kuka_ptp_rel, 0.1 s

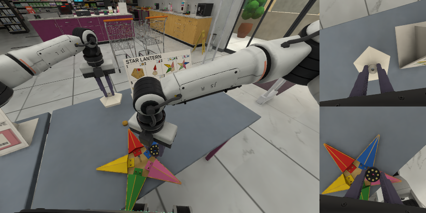R joints 106 7 -102 111 -78 76 -56, 313 29 97, 0 -1 -100, -39 -92 1, 42. L joints 92 36 -85 62 -92 96 -130, 590 296 131, 0 0 -100, 41 -91 0, 24. Torso joints 324. Base. Camera 151 4 495, 70 3 -72, 4 -100 0

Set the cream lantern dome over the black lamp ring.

R: PTP_REL {A1 -0.14, A2 -3.19, A3 0.34, A4 -2.42, A5 0.47, A6 0.00, A7 1.53}
R: GRIP(27.9)
L: GRIP(13.2)
